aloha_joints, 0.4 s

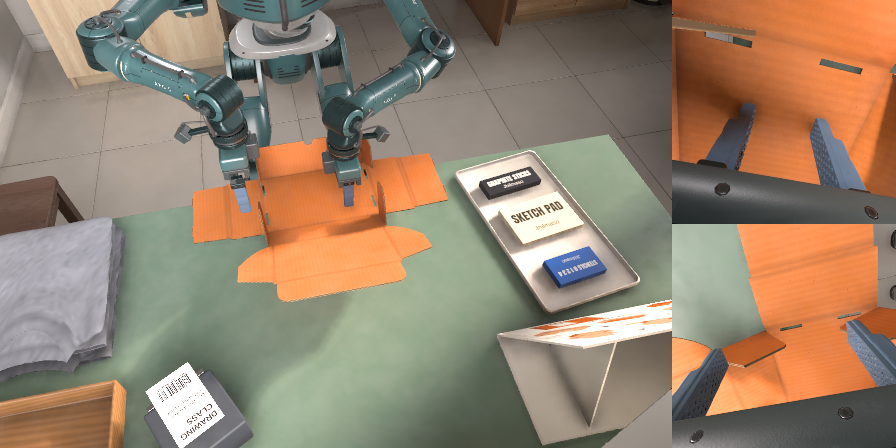R joints 95 27 -94 74 94 -89 -42, 554 -144 858, 2 0 -100, -100 1 -2, 106. L joints 68 16 -71 75 66 -96 -36, 523 65 755, 0 0 -100, 100 0 0, 50. Torso joints 267. Base. Camera 1289 -56 1617, -62 8 -78, 18 98 -5
[1.190, 0.277, -1.232, 1.305, 1.159, -1.684, -0.628, 0.46, 1.656, 0.470, -1.639, 1.298, 1.640, -1.550, -0.738, 0.97, 0.267, 0.000, 0.000, 0.000]

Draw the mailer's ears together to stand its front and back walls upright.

[1.167, 0.272, -1.247, 1.279, 1.145, -1.652, -0.642, 0.46, 1.639, 0.323, -1.631, 1.056, 1.660, -1.586, -0.833, 0.97, 0.266, 0.000, 0.000, 0.000]
